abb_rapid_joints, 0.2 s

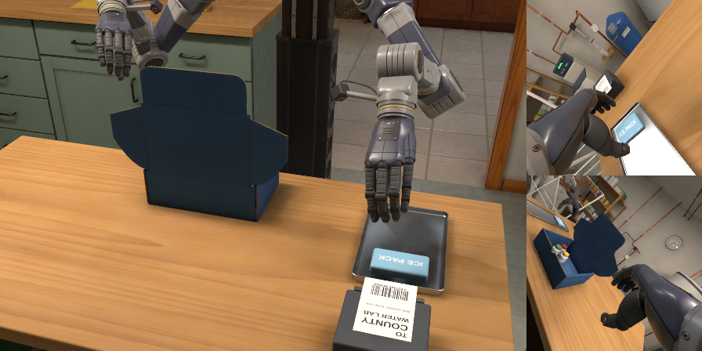R joints 92 46 -57 122 81 -74 -28, 430 -288 203, 45 12 -88, 71 55 44, 58, tips 15 11 124, 21 83 125, 4 84 125, -12 84 122, -27 86 109. L joints 38 58 -46 75 30 -74 1, 657 315 116, 11 18 -98, -99 12 -9, 78, tips 15 0 124, 21 -93 125, 4 -93 125, -13 -94 122, -27 -95 107. Torso joints 597. Base. Camera 1502 367 644, -83 -26 -50, -29 96 -1
T_ROB_R: MoveAbsJ [92.0,46.3,-57.3,122.4,81.3,-74.1,-28.3], vmax, fine, tool0;
T_ROB_R: g_MoveTo 58.0;
T_ROB_R: Set_thumb [15.1,10.6,124.2];
T_ROB_R: Set_index [21.0,83.4,125.5];
T_ROB_R: Set_middle [4.0,83.7,124.9];
T_ROB_R: Set_ring [-12.4,83.9,121.7];
T_ROB_R: Set_little [-27.3,86.0,108.9];
T_ROB_L: MoveAbsJ [38.3,58.5,-46.2,75.0,29.7,-74.1,1.2], vmax, fine, tool0;
T_ROB_L: g_MoveTo 77.8;
T_ROB_L: Set_thumb [14.5,-0.3,124.2];
T_ROB_L: Set_index [21.3,-93.0,125.4];
T_ROB_L: Set_middle [4.0,-93.1,125.3];
T_ROB_L: Set_ring [-12.8,-93.6,121.5];
T_ROB_L: Set_little [-27.4,-95.1,107.0];
Set_torso [597.2];
Set_base [0.0,0.0,0.0];

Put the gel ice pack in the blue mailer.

T_ROB_R: MoveAbsJ [92.1,46.3,-57.3,122.4,81.4,-74.1,-28.3], vmax, fine, tool0;
T_ROB_R: g_MoveTo 57.9;
T_ROB_R: Set_thumb [15.2,10.3,124.2];
T_ROB_R: Set_index [21.0,83.7,125.6];
T_ROB_R: Set_middle [4.0,83.8,124.8];
T_ROB_R: Set_ring [-12.5,83.7,121.7];
T_ROB_L: MoveAbsJ [36.8,59.2,-44.6,66.2,28.5,-69.1,2.4], vmax, fine, tool0;
T_ROB_L: g_MoveTo 77.6;
T_ROB_L: Set_thumb [14.6,-0.4,124.3];
T_ROB_L: Set_index [21.2,-93.2,125.4];
T_ROB_L: Set_middle [4.0,-93.3,125.3];
T_ROB_L: Set_little [-27.3,-95.1,107.0];
